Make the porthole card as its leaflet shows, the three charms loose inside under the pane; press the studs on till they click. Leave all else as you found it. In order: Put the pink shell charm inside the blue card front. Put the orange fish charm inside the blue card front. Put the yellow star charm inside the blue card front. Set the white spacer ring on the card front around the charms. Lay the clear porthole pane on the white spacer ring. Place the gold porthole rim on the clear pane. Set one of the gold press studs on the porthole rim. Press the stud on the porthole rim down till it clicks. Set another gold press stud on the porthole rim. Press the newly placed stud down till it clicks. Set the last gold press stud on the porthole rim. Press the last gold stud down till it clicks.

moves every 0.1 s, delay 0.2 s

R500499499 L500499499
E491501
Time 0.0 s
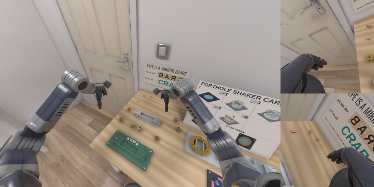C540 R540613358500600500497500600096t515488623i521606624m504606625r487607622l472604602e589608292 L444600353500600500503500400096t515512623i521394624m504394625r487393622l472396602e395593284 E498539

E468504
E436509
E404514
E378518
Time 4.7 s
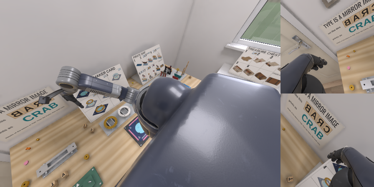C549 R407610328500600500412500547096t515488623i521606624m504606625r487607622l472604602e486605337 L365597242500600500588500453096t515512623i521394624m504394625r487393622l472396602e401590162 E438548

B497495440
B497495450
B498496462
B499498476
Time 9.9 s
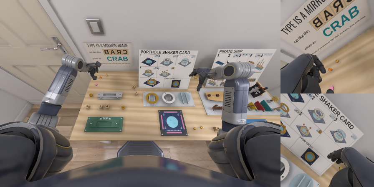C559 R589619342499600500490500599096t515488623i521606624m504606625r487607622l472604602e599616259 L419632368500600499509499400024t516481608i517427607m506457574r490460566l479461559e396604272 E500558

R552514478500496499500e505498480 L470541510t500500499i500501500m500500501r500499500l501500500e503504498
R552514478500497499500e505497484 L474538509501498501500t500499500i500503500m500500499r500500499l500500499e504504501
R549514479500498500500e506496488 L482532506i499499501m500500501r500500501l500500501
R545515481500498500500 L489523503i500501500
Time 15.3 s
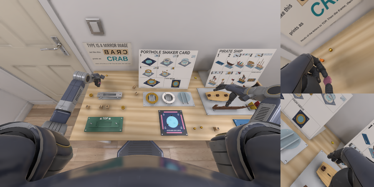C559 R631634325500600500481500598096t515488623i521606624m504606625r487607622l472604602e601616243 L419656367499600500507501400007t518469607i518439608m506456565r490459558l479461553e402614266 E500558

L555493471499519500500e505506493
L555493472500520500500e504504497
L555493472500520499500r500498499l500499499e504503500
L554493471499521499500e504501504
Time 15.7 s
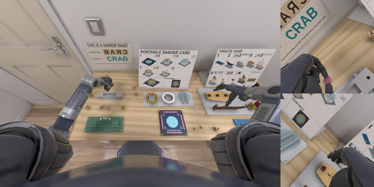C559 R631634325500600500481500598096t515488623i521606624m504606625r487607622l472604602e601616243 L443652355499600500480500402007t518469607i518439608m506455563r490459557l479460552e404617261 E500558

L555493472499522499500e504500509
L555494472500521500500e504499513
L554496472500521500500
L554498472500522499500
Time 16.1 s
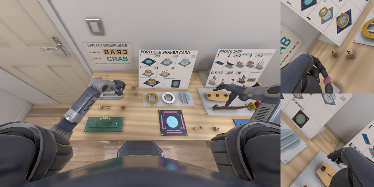C559 R631634325500600500481500598096t515488623i521606624m504606625r487607622l472604602e601616243 L468649343500600500450500414007t518469607i518439608m506455563r490457556l478459551e406618262 E500558

L554500472499522499500
L554502472500521499500
L554504472500520499500e517497526
L553504472500520500500
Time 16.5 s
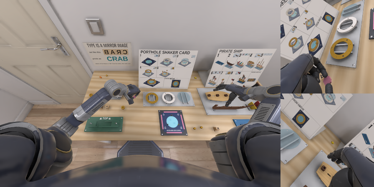C559 R631634325500600500481500598096t515488623i521606624m504606625r487607622l472604602e601616243 L492649331499600500424499435007t518469607i518439608m506455563r490457556l478459551e410618271 E500558

L553504472500520500500
L554504472500519499500
L553504472500518499500
L553504472500517499500e537491526
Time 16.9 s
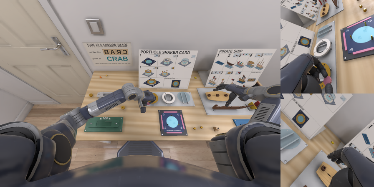C559 R631634325500600500481500598096t515488623i521606624m504606625r487607622l472604602e601616243 L517651319499600500408499462007t518469607i518439608m506455563r490457556l478459551e419616283 E500558

L554504472500516499500e541489525
L553505473500514499500e544490520
L549506475500512499500e543491513
L541508479501510499500e538493507
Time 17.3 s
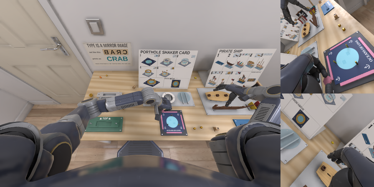C559 R631634325500600500481500598096t515488623i521606624m504606625r487607622l472604602e601616243 L541653306499600499401499487007t518469607i518439608m506455563r490457556l478459551e437612295 E500558

L525512487e523498501
L509514495500501498500
L500509499
hold
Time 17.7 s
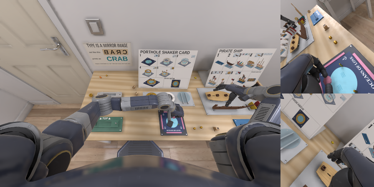C559 R631634325500600500481500598096t515488623i521606624m504606625r487607622l472604602e600616243 L556658299499600500400499499007t518469607i518439608m506455563r490457556l478459551e452609299 E500558

L499500500
hold
hold
hold
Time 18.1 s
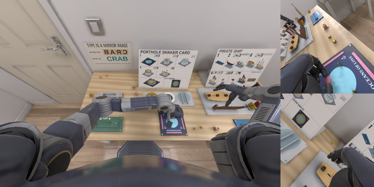C559 R631634325500600500481500598096t515488623i521606624m504606625r487607622l472604602e601616243 L557660299500600500400500499007t518469607i518439608m506455563r490457556l478459551e453610298 E500558

L498499500
hold
hold
L499500499
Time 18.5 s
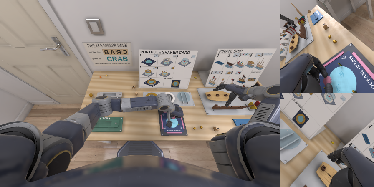C559 R631634325500600500481500598096t515488623i521606624m504606625r487607622l472604602e601616243 L556659299500600500400500498007t518469607i518439608m506455563r490457556l478459551e452610298 E500558

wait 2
L497507497
L495515495
L496517496
L498515498
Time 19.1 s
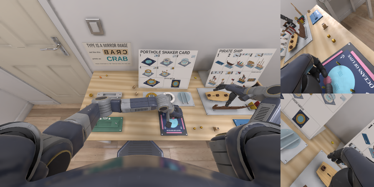C559 R631634325500600500481500598096t515488623i521606624m504606625r487607622l472604602e601616243 L556662298500600499400500498007t518469607i518439608m506455563r490457556l478459551e452611297 E500558

L499509499
hold
hold
Lt499496498i501505498
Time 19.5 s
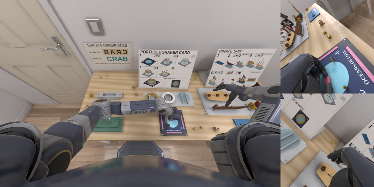C559 R631634325500600500481500598096t515488623i521606624m504606625r487607622l472604602e601616243 L555667298500600500400500498007t518469607i518439608m506455563r490457556l478459551e451613295 E500558

Lt500499499i501502499
Lt500501500i500499500
Lt500503500i499498500
Lt500504501i499496500
Lt500505500i499495500
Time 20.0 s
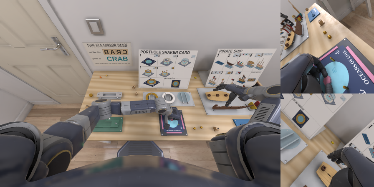C559 R631634325500600500481500598096t515488623i521606624m504606625r487607622l472604602e601616243 L555667298500600500400500498008t518470607i518438608m506455563r490457556l478459551e451613295 E500558

Lt499504500i499493500m500501505r500502504l500500503
Lt499504500i499494500m500502507l500501503
L499499499t499501500i499495500m500502508r500502507l501502506
Lm500500506r500500504l500501504
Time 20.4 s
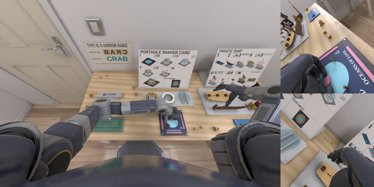C559 R631634325500600500481500598096t515488623i521606624m504606625r487607622l472604602e601616243 L555667298500600500400500498016t517475607i517432608m506456565r490458558l478459552e451613295 E500558

Lt500499499i500499500m500499504r500500504l500500503
Li500502500l500500502
L500497499r500500502
L499487499m500500501r500500502
